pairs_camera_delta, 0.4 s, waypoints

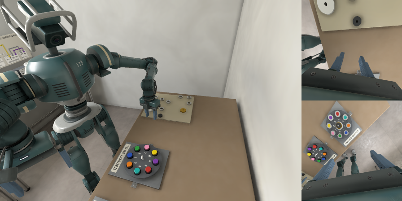R -283 203 417, 9 82 57, -78 41 -47, 110. L 3 91 915, 8 83 56, 82 26 -51, 45. Base. Camera 1542, -9 -82 -56

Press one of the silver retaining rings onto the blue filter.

R: position x=+0 y=+0 z=+0 | L: position x=+60 y=-70 z=+126 rotation rx=+0.2 ry=-0.2 rz=+0.1 | base forward=+0 left=+0 turn_left=+0.0
